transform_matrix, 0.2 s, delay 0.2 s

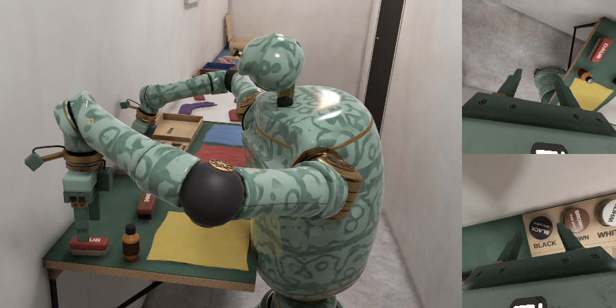R 442 -561 80, 33 -11 -94, -33 -94 -1, 71. L 550 176 218, -1 -1 -100, -22 -98 1, 67. Base. Camera 494 976 674, -24 -90 -36, -97 23 6
right matrix: 0.883 -0.331 0.334 0.442 -0.313 -0.943 -0.109 -0.561 0.351 -0.008 -0.936 0.080; gripper: 0.071
left matrix: 0.976 -0.219 -0.008 0.550 -0.219 -0.976 -0.006 0.176 -0.006 0.008 -1.000 0.218; gripper: 0.067
base: 0.000 0.000 0.000

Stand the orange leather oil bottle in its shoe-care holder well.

right matrix: 0.900 -0.274 0.340 0.442 -0.259 -0.962 -0.088 -0.495 0.351 -0.009 -0.936 0.115
left matrix: 0.976 -0.219 -0.008 0.550 -0.219 -0.976 -0.006 0.177 -0.006 0.008 -1.000 0.218
